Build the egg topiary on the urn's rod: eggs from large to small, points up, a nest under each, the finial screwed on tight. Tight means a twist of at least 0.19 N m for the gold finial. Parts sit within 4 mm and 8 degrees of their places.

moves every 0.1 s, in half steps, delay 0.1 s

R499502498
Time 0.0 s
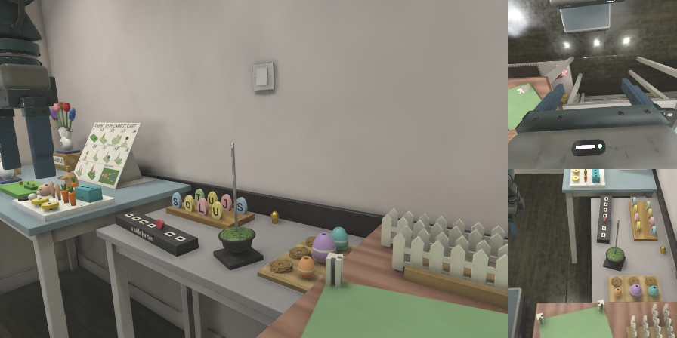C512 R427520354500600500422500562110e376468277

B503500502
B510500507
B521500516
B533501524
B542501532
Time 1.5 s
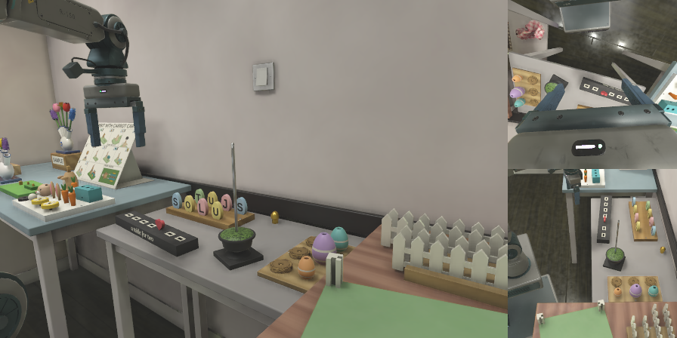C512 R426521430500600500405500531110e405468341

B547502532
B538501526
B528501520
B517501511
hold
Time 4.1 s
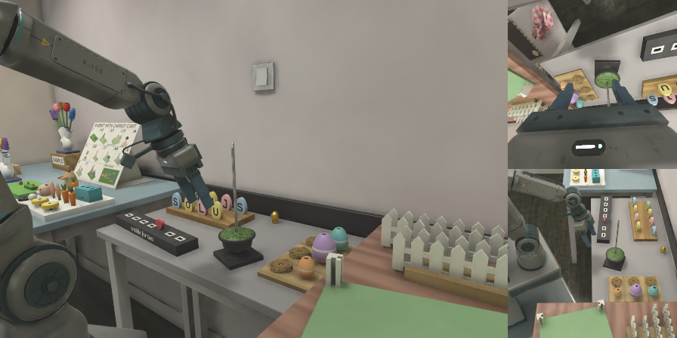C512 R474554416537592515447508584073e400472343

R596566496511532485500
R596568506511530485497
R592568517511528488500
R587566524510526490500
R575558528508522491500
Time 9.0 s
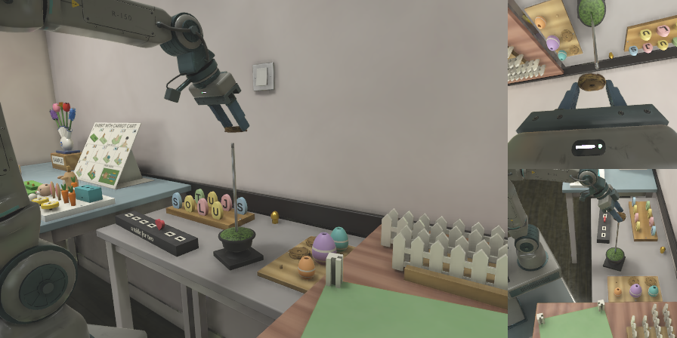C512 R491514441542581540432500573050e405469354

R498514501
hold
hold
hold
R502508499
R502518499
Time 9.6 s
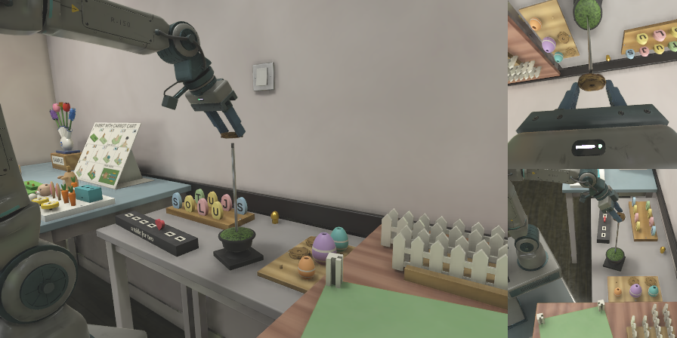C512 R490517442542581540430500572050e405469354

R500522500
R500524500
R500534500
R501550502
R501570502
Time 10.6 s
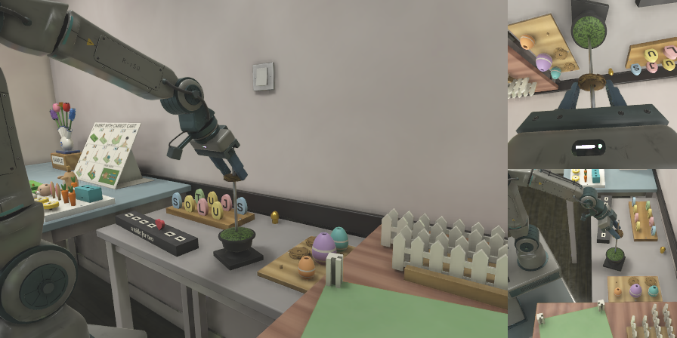C512 R490546442542581540430500572050e408469358

R500596500
R500594500
R500582500
R500566500
R500544500
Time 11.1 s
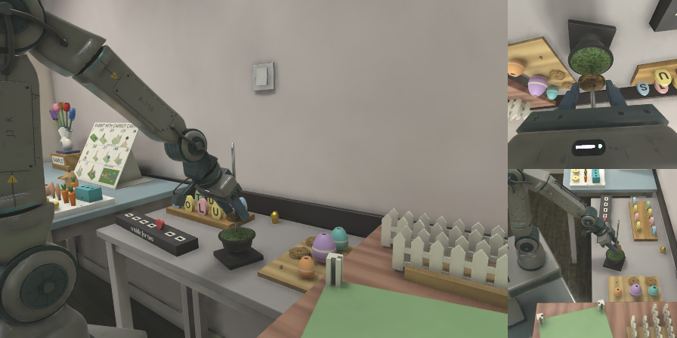C512 R490570442542581540430500572050e415469370

R500528500
hold
hold
R502502499
hold
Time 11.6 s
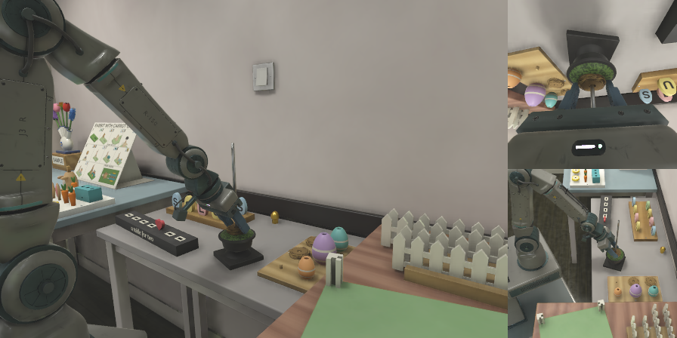C512 R490577442542581540430500572050e418469374

hold
R500502500500502500519
hold
R500500500500500500500
hold
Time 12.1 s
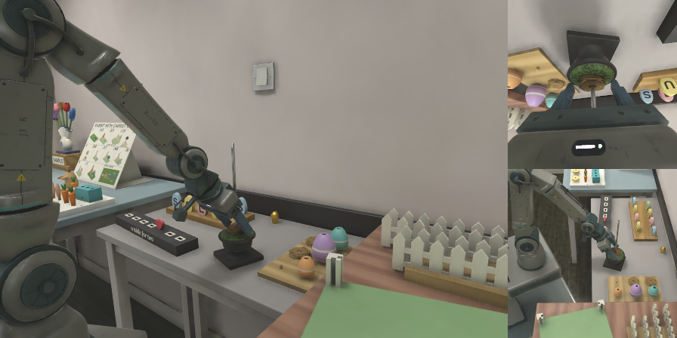C512 R490577442542581540431500572069e418469374

hold
hold
R490488490
R477472478
R461452459
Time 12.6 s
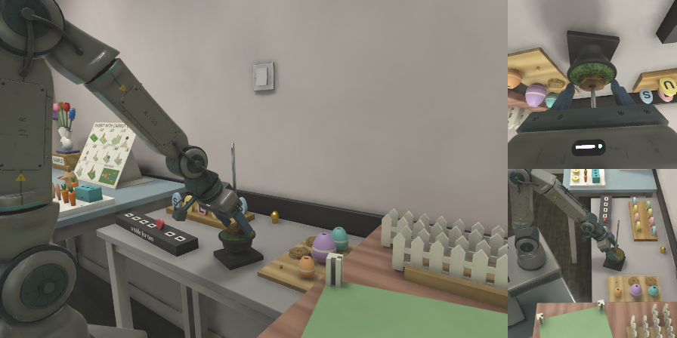C512 R490576441542581540431500572069e417469373

R461444444500504500500
R503456438502516499500
R557482440500528497497
R599504460500536497500
R615512475502540496500
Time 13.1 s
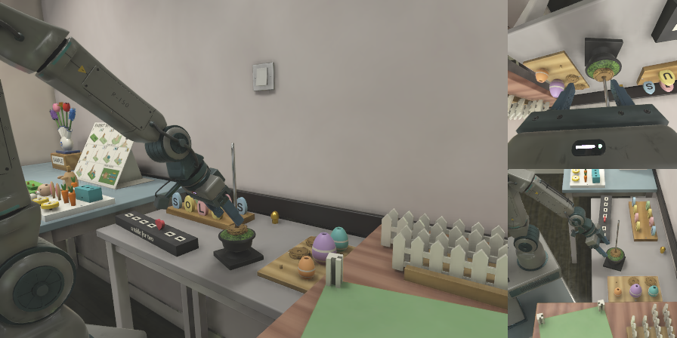C512 R489566428547581536439500579066e406469359

R620516489503540495500
R621516493502540493500
R621514499502540493500
R618512504502538493500
R602512504502534496500
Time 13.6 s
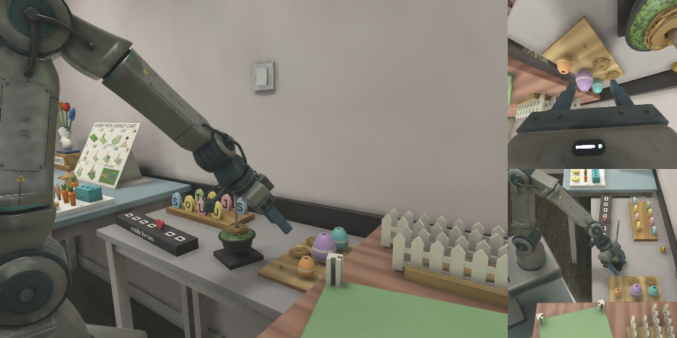C512 R519570424560578518470501595066e425470375

R582510505502528496500
R555506504502518496500
R531502503500510497500
R514498501
R504500502500502500500
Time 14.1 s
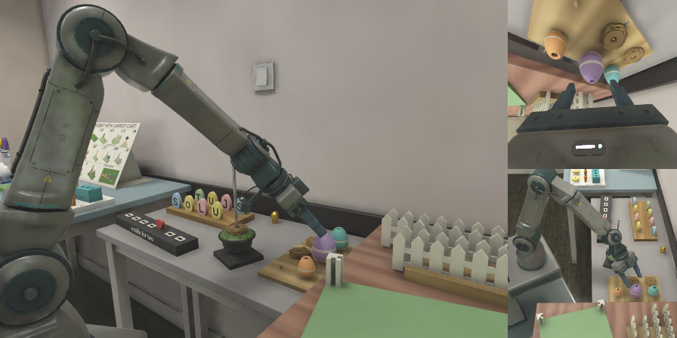C512 R537572424565576506491500600066e438475386

R500500500
hold
R500502500
R503514500
R507528502
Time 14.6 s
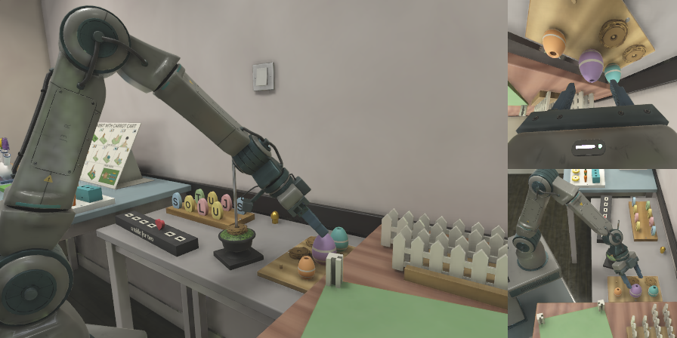C512 R538572425565576505492500600066e438475387

R511544501
R511554501
R511554501
R511546501e514522548
R508532501e508518538
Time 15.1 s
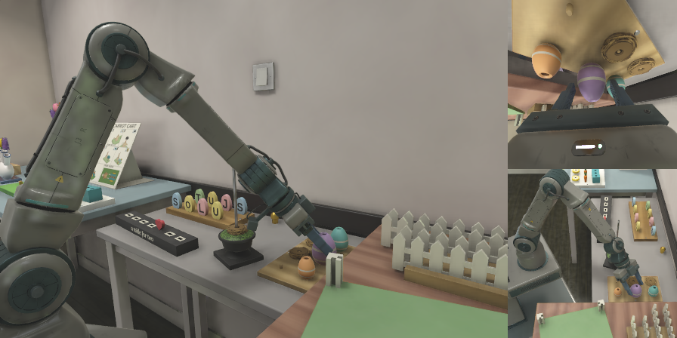C512 R541584425565576505492500600066e443479395

R504520499e503512526
R502508499e500506513
Re501502504
hold
hold
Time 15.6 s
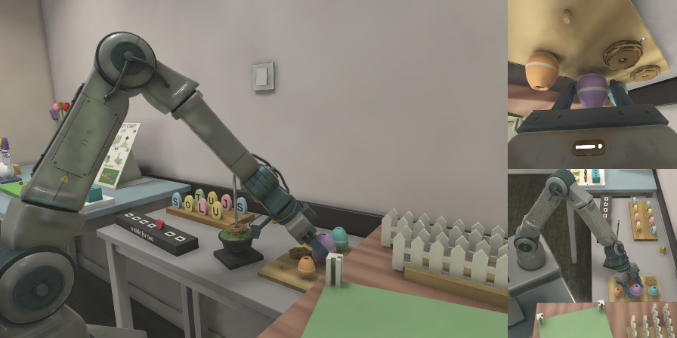C512 R542588425565576505492500600066e444482401

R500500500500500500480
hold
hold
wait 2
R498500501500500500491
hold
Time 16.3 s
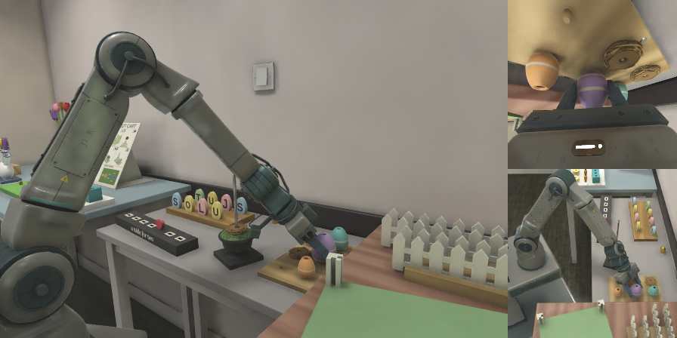C512 R542588425565576505492500600054e444482401

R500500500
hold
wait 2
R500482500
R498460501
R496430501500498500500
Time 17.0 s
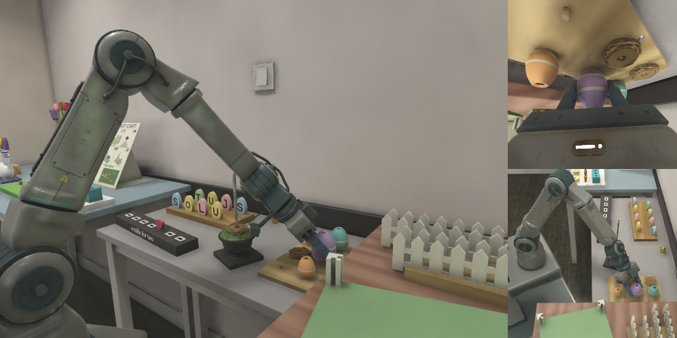C512 R542586425565576505492500600054e444481400

R488410505500494500500
R478398508500488500500
R466396510500484500500
R457398514500480500500
R452400517500476500500
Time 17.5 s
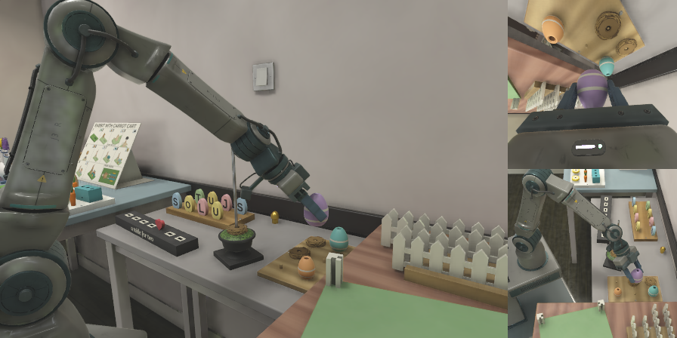C512 R536562427564576511483500599054e435473382

R448402519500474500500
R447404518500474500500
R446404519500474500500
R446404519498472501500
R446406519498472501500
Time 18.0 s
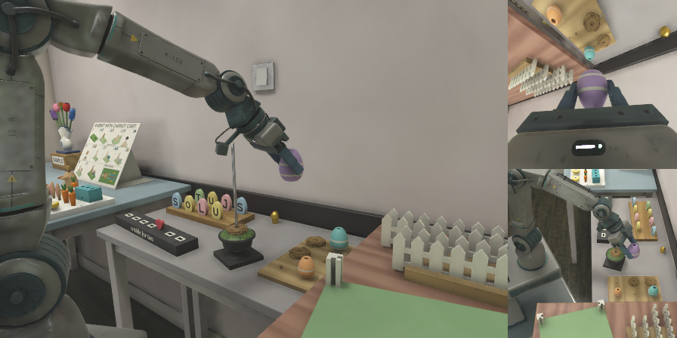C512 R522536432560576525461500592054e417469370

R443406519500472500500
R437410521500474500500
R430418522500474500500
R418438526500474500500
R410460526501476502500
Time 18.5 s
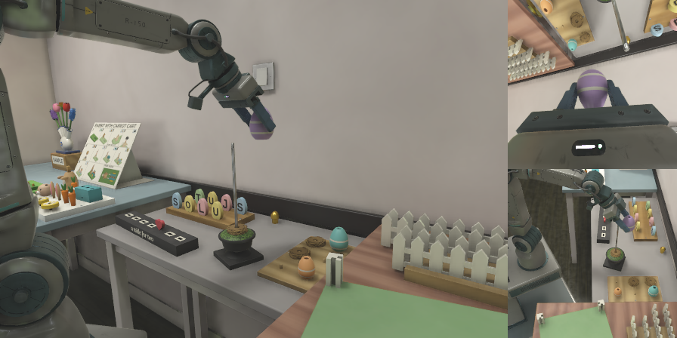C512 R506513437552576539440500580054e404468363

R418490524501482502500
R440512519500488500500e467506486
R468522511
R488520505
R500512500
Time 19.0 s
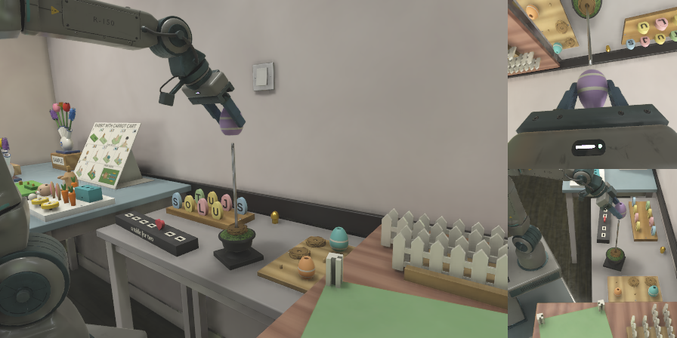C512 R490512442547576545431500572054e395470358

hold
hold
R502508499
R502518499
R502522499
R500522500
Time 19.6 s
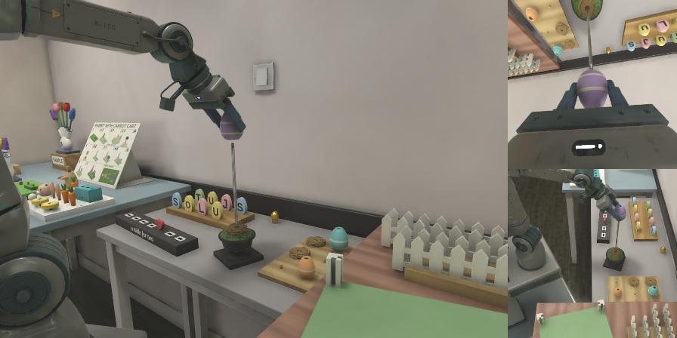C512 R490515442547576545431500572054e395470358

R500532500
R500548500
R501566502
R501582502
R500592500
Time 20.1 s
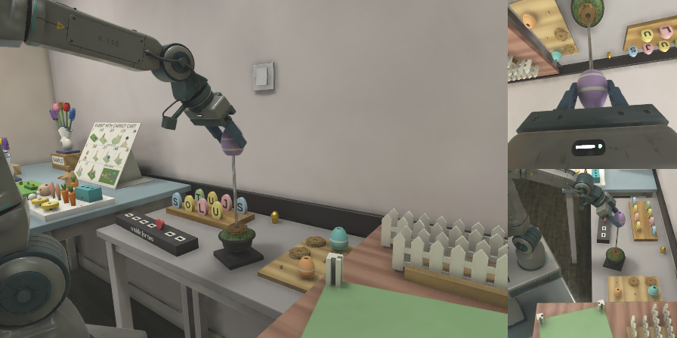C512 R490524442547576545431500572054e396470358

R500592500
R500592500
R500592500
R500594500
R502590499
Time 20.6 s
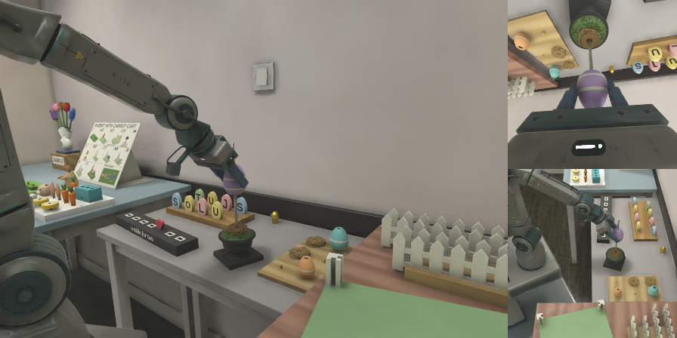C512 R490550442547576545431500572054e402469362

R502578499
R500560500
R500540500
R500524500
R500510500
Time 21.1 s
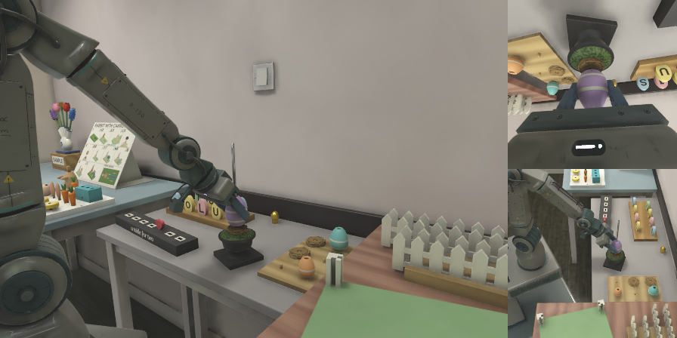C512 R490569442547576545431500572054e412468369

hold
hold
R500500500500500500520
hold
hold
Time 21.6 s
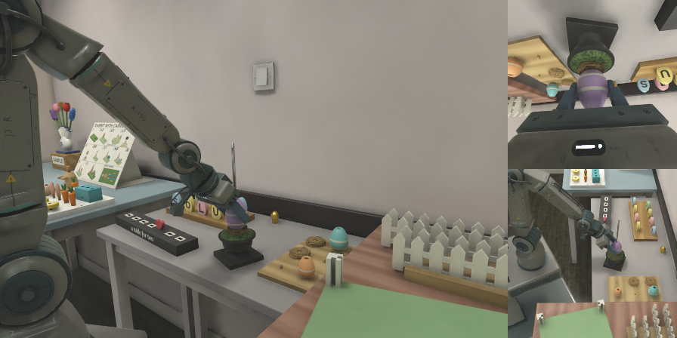C512 R490570442547576545431500572068e413469369

hold
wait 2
R491490492
R481476480
R465456464
R461446449
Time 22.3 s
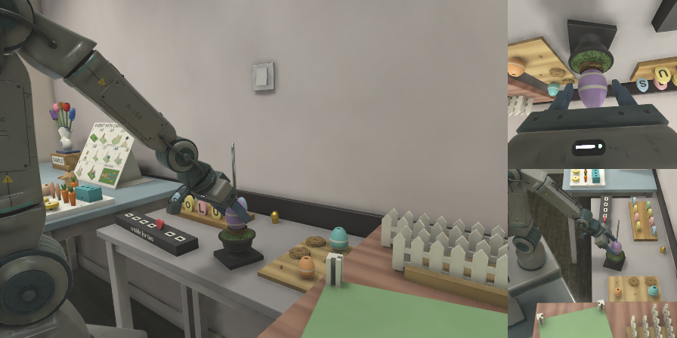C512 R488568440547576545431500572074e410468367

R487454431500504500500
R526472421500508500497
R564496426498510501500
R584514441498512501500
R594534466500514500500
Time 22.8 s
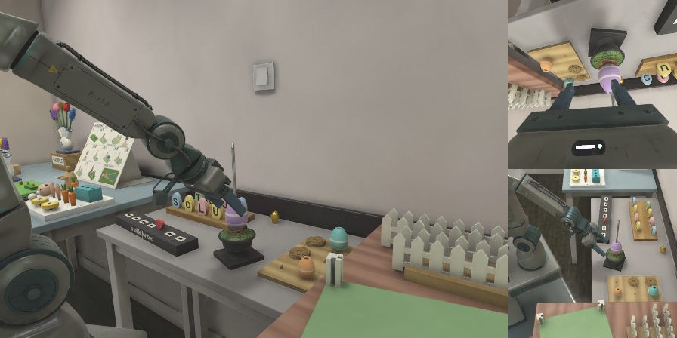C512 R489559423549576543434500575071e399470353

R593544490500514500500e584492563
R576544507499510498500
R558538517499508498500
R546534521499508498500
R550540532500508500500
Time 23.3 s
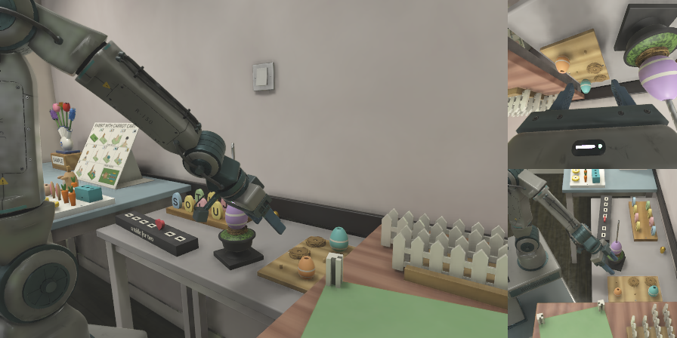C512 R510568420553576538442500581071e417469368

R555550545500508500500
R555550551500508500500
R542542548500506500500
R529530538500504500500
R518518524500504500500
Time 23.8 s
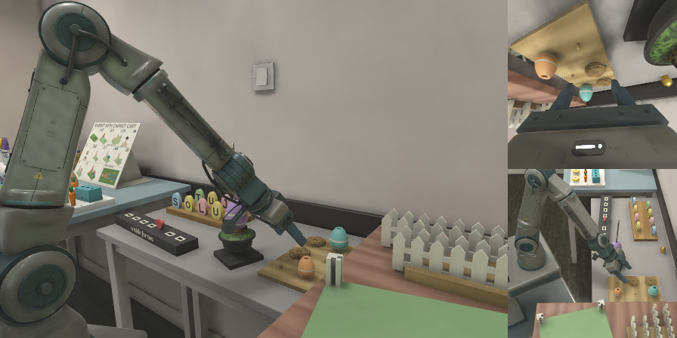C512 R523580431555576534447500585071e431474389

R510508512
R504502505
hold
hold
hold
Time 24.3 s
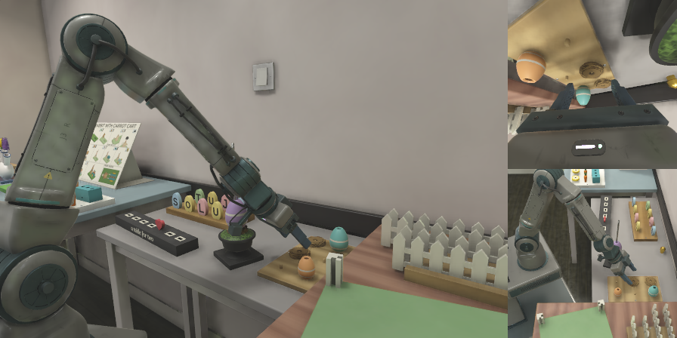C512 R526583434555577533449500586071e434476394

R505512503
R511524507502500499500
R513534510
R512534508
R509528505e514518530
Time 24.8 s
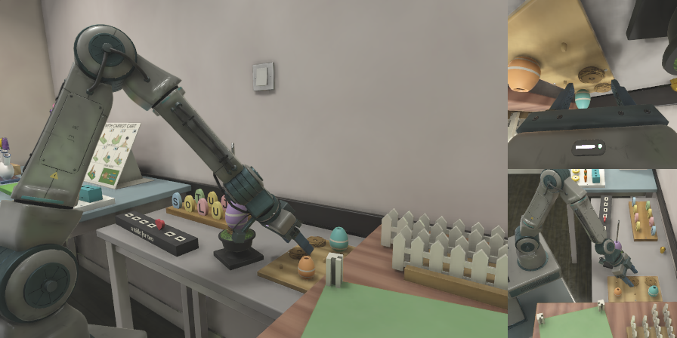C512 R528588436556576533449500586071e435479401

R507518505
hold
hold
hold
hold
R500502500500500500472
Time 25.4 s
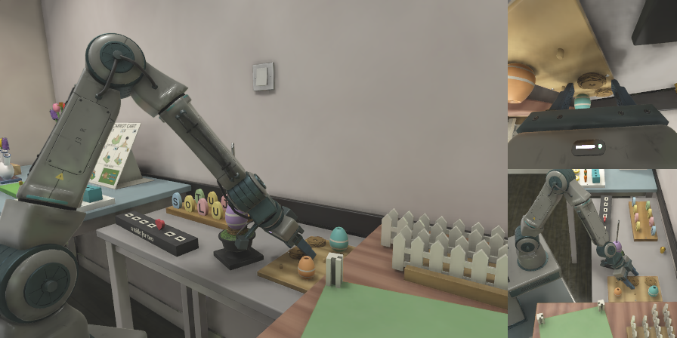C512 R529591437556576533449500586071e438482405

hold
hold
hold
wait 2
R498482501
R498466501
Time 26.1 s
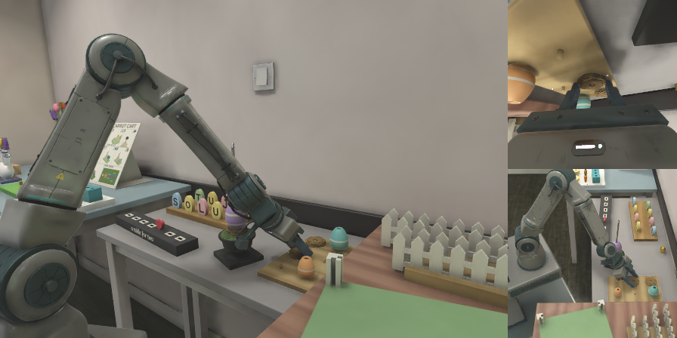C512 R529591437556576533449500586049e438482406

R499454498
R497456497500498500500
R497452497
R497452497
R494440492500498500500
